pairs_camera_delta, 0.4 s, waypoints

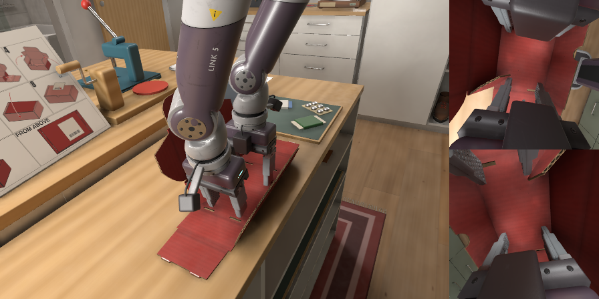R 59 52 646, 7 85 53, -86 -22 47, 70. L 4 101 552, 20 68 70, 86 23 -46, 50. Base. Camera 407, -7 -84 -53

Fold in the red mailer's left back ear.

R: position x=+3 y=+8 z=+5 rotation rx=+0.1 ry=-0.3 rz=+0.0 grip=-1 | L: position x=-6 y=+16 z=-16 rotation rx=-2.5 ry=-0.5 rz=+1.6 grip=-20 | base forward=+0 left=+0 turn_left=+0.0
